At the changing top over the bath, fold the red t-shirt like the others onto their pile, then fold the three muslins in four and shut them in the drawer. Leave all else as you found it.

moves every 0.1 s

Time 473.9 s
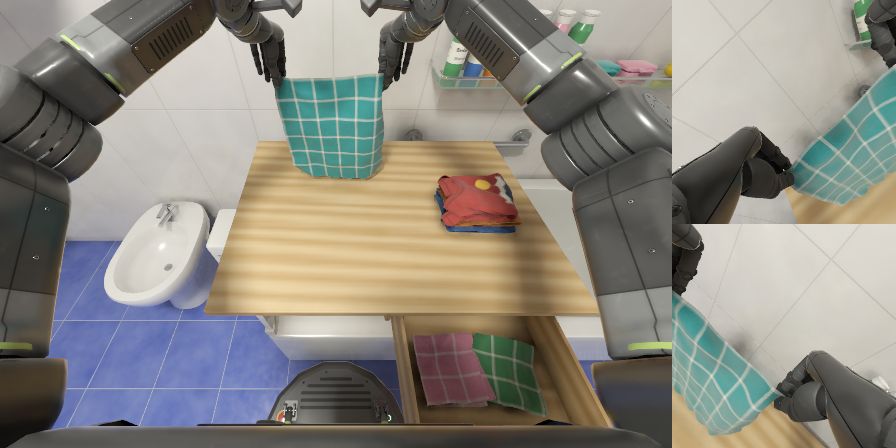C553 R528560399497599514480486597000t514540625i522549625m504547625r487547622l472549609e579541309 L468560398502599513482514403000t514461625i521449626m504453626r487453622l472451610e417535306 E500550

R501506490498500499500 L500507491499500500500
R501508488 L499509488498500500500
R500509486498500499500 L500511486
R500511484498500499500 L500512484498500501500
R500512482498500500500 L500513482
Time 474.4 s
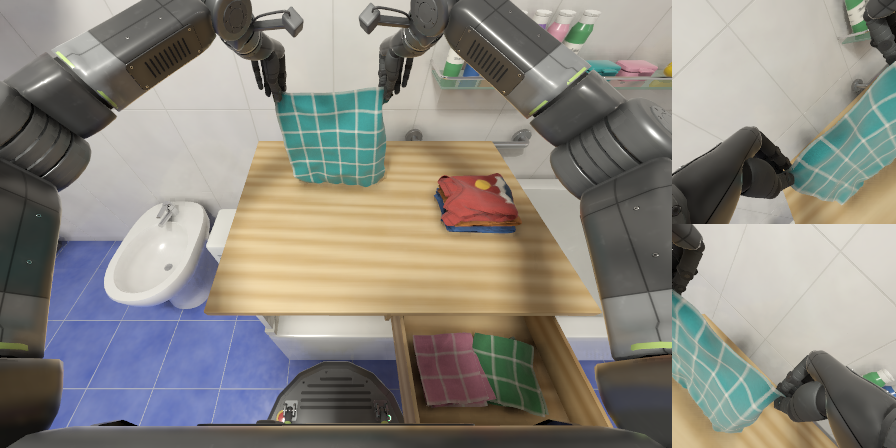C553 R528564393498599511480489597000t514540625i522549625m504547625r487547622l472549609e584543307 L468565393502599511482511402000t514461625i521449626m504453626r487453622l472451610e413537304 E500550

R500511481 L500511481
R500510480e515505495 L500510480499500500500
R500510479 L500510480e487503494
R501510479 L500510479
R500508479 L501507479
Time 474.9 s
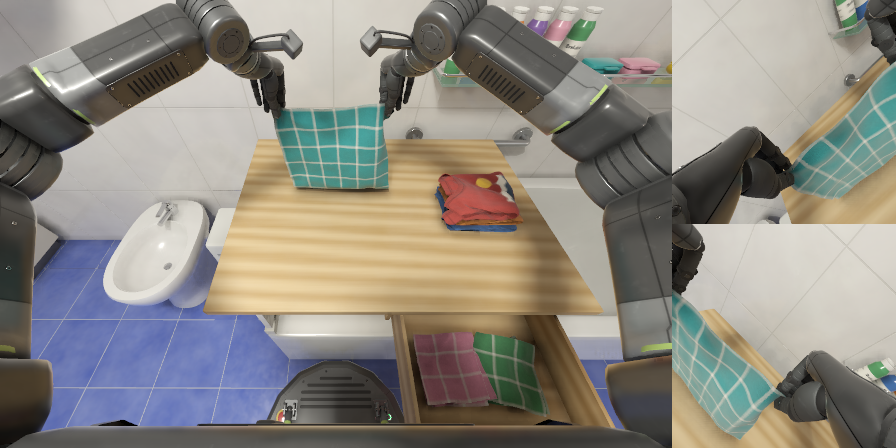C553 R529570382498599510480489597000t514540625i522549625m504547625r487547622l472549609e592546304 L468570382501599510482510402000t514461625i521449626m504453626r487453622l472451610e405539301 E500550

R500510479 L500510479
R501511480 L500511479
R501510481 L500511480
R500512480 L501511480
R500511480 L501511481
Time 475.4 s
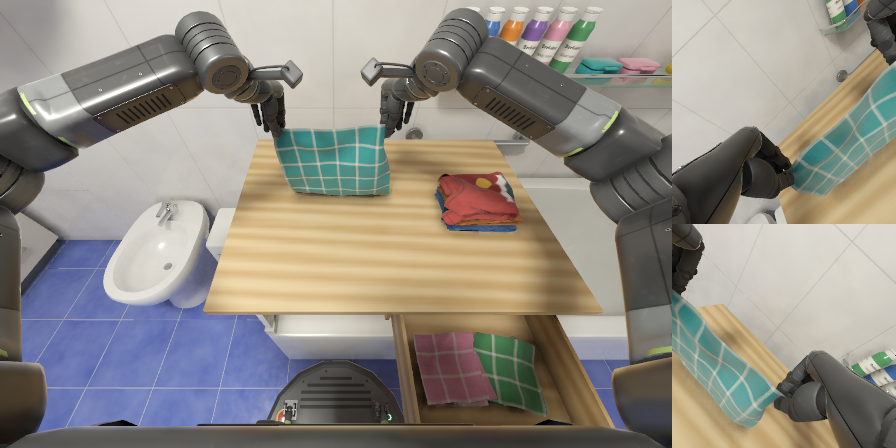C553 R529576372498599510480490597000t514540625i522549625m504547625r487547622l472549609e598550301 L468576372501599510482510402000t514461625i521449626m504453626r487453622l472451610e399542297 E500550

R500511480 L500511481
R500512481 L500512480
R500512481 L500511481
R500512481 L500512481e492502494
R501512481 L500512481
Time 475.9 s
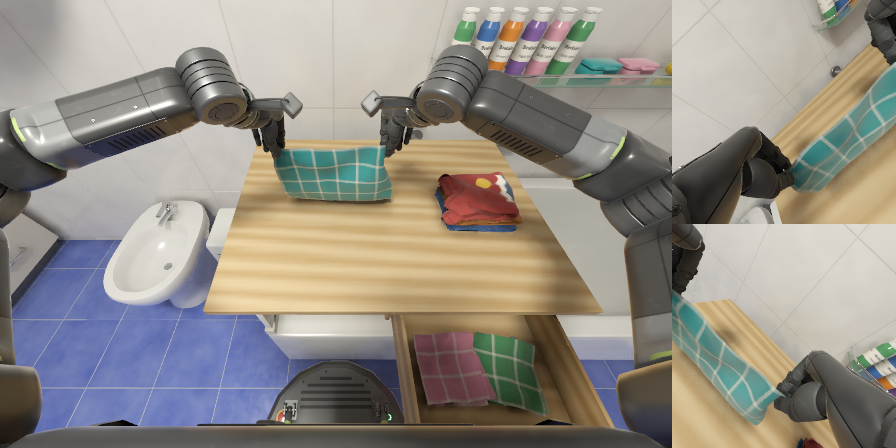C553 R529583363498599510480490597000t514540625i522549625m504547625r487547622l472549609e603554298 L468583363501600510482510402000t514461625i521449626m504453626r487453622l472451610e394544294 E500550

R501512482 L500512481
R500513481 L501512481
R500513481 L500512482
R500513482 L500512482
R500513483e506503495 L500512482
